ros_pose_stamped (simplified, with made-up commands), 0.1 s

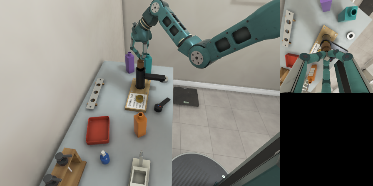R 593 -5 238, 0 0 -100, -81 -59 0, 7, tips 0 -10 150, 11 7 151, -11 6 152. Base. Camera 90 520 713, 48 -50 -72, -71 -71 1
pose: {position: {x: 0.5927, y: -0.0046, z: 0.2382}, orientation: {x: -0.892, y: 0.452, z: -0.001, w: 0.000}}
gripper: {position: 0.0073}
thumb: {thumb_x: 0.0000, thumb_y: -0.0101, thumb_z: 0.1503}
index: {index_x: 0.0113, index_y: 0.0065, index_z: 0.1515}
middle: {middle_x: -0.0111, middle_y: 0.0064, middle_z: 0.1518}
base: {forward: 0.0000, left: 0.0000, turn_left: 0.000}

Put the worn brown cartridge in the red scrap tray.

pose: {position: {x: 0.5902, y: 0.0031, z: 0.2701}, orientation: {x: -0.892, y: 0.451, z: 0.001, w: -0.001}}
gripper: {position: 0.0348}
thumb: {thumb_x: 0.0000, thumb_y: 0.0166, thumb_z: 0.1307}
index: {index_x: -0.0267, index_y: -0.0135, index_z: 0.1165}
middle: {middle_x: 0.0269, middle_y: -0.0146, middle_z: 0.1158}
